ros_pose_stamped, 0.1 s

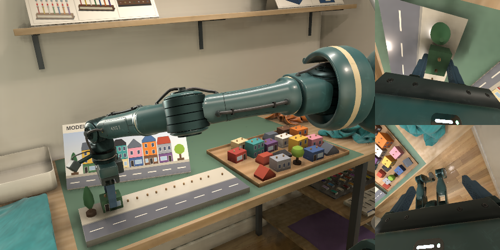R 346 -262 1098, 1 12 -99, -12 -99 -12, 110. L 236 743 826, 0 1 -100, 97 26 0, 43. Base. Camera -556 619 1290, 94 -13 -32, -16 -98 -7
right_pose: {position: {x: 0.3464, y: -0.2621, z: 1.0980}, orientation: {x: -0.996, y: 0.059, z: 0.001, w: 0.061}}
right_gripper: {position: 0.1100}
left_pose: {position: {x: 0.2361, y: 0.7431, z: 0.8257}, orientation: {x: -0.608, y: -0.794, z: -0.003, w: 0.004}}
left_gripper: {position: 0.0428}
base: {forward: 0.0000, left: 0.0000, turn_left: 0.000}

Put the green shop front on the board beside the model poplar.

right_pose: {position: {x: 0.3465, y: -0.2618, z: 1.0980}, orientation: {x: -0.996, y: 0.059, z: 0.001, w: 0.061}}
left_pose: {position: {x: 0.2355, y: 0.7438, z: 0.8257}, orientation: {x: -0.608, y: -0.794, z: -0.004, w: 0.009}}
left_gripper: {position: 0.0548}
base: {forward: 0.0000, left: 0.0001, turn_left: 0.000}
